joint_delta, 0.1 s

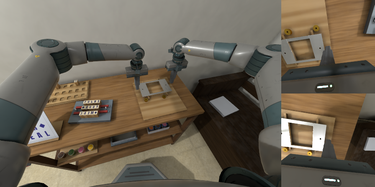R joints 90 38 -100 83 -89 80 -146, 690 -268 57, 0 0 -100, 19 -98 0, 0. L joints 91 10 -103 82 93 -78 81, 643 -15 57, 0 0 -100, -18 98 0, 0. Torso joints 667. Base. Camera 134 -6 589, 65 -4 -76, -6 -100 0

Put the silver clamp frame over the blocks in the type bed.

R484494497488491486496500 L484493495486489510495500 B500500500
